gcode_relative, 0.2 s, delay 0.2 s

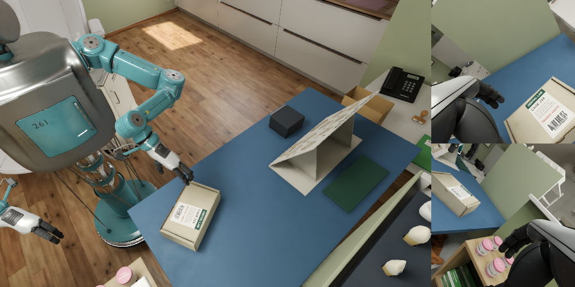R 438 -180 182, 20 11 -97, 86 46 22, 58, tips 15 10 124, 21 83 126, 5 83 125. L 538 210 211, 4 2 -100, -90 -43 -4, 89, tips 15 5 124, 21 -99 125, 4 -99 125. Base. Camera 980 73 898, -51 37 -77, 64 77 -6

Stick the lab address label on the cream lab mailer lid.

T1 G91 G1 X0.0 Y0.0 Z0.0 A0.0 B0.0 C0.0 S57.7
T2 G91 G1 X0.0 Y0.0 Z0.0 A0.0 B0.0 C0.0 S88.7
